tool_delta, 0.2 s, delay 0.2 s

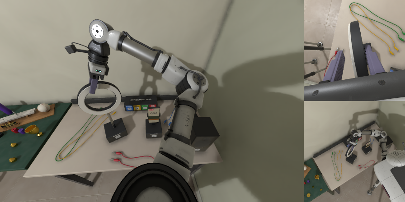R -265 270 361, -43 87 -24, -47 1 88, 40. Base. Camera 683, 0 70 72, 100 0 0

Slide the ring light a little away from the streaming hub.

R493499496500500500460 B500500500
